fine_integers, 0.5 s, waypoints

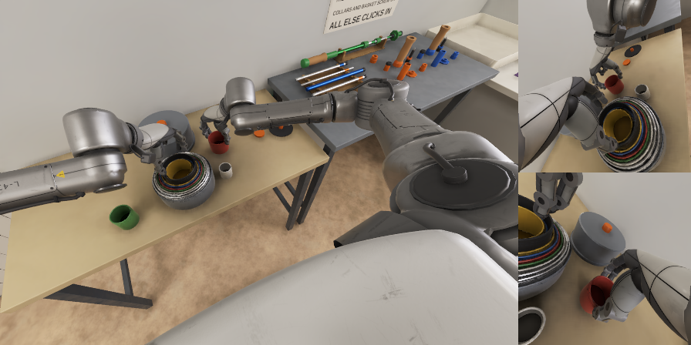R 664 -157 68, 0 0 -100, 86 50 0, 62, tips 12 12 134, 26 89 136, 7 91 135, -11 46 61. L 566 1 149, 2 -1 -100, -69 72 -2, 74, tips 11 -6 134, 25 -95 135, 7 -96 135, -11 -43 70. Base. Camera 121 -36 625, 50 -27 -82, -47 -88 0
66380,-15713,6752,15664,27222,-7,6229,1221,1171,13399,2554,8930,13563,674,9109,13541,-1065,4645,6058,56607,98,14875,-11690,28999,-226,7374,1121,-551,13384,2524,-9493,13542,664,-9598,13515,-1081,-4346,7030,0,0,0

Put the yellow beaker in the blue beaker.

64496,-12372,14700,15146,27594,-477,4720,1121,2572,13298,2483,8241,13459,678,8403,13441,-1064,4653,6060,54392,10622,14557,-14011,28084,-140,7114,1121,-751,13384,2517,-9510,13543,664,-9424,13538,-1077,-4342,7103,-1,-6,-5
